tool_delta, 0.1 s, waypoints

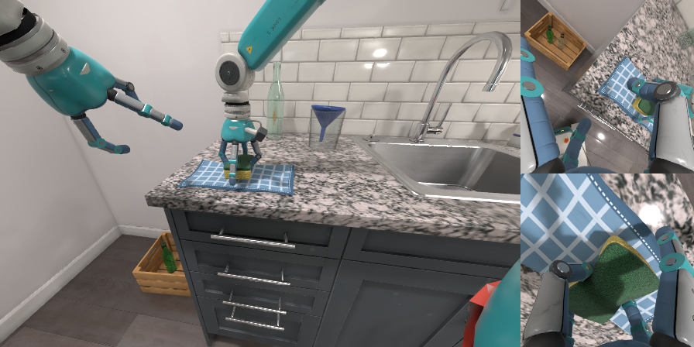R -53 195 416, -1 100 1, -99 -1 12, 32, tips 0 -23 122, 75 0 122, 0 22 122, -75 0 122. L -232 71 316, 10 77 64, 11 -64 76, 66, tips 0 40 123, 96 0 108, 0 -39 123, -96 0 109. Camera 225, 0 46 89, 100 0 0

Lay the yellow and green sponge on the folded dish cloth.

R499499504500500500486t500507497i500500500m500489496r500500500 L500500500500500500501t500500500i501500500m500500500r499500499
